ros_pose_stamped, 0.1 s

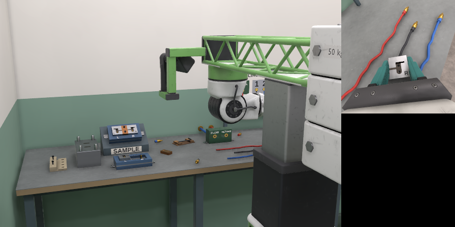R 756 -544 853, 42 -57 -71, -81 -59 0, 50. Base. Camera -884 575 1455, 93 -28 -22, -29 -96 -1
pose: {position: {x: 0.7562, y: -0.5440, z: 0.8531}, orientation: {x: 0.825, y: -0.417, z: 0.341, w: 0.172}}
gripper: {position: 0.0499}
base: {forward: 0.0000, left: 0.0000, turn_left: 0.000}

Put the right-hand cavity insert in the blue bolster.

pose: {position: {x: 0.7565, y: -0.5431, z: 0.8557}, orientation: {x: 0.825, y: -0.417, z: 0.341, w: 0.172}}
gripper: {position: 0.0342}
base: {forward: -0.0001, left: -0.0001, turn_left: 0.000}
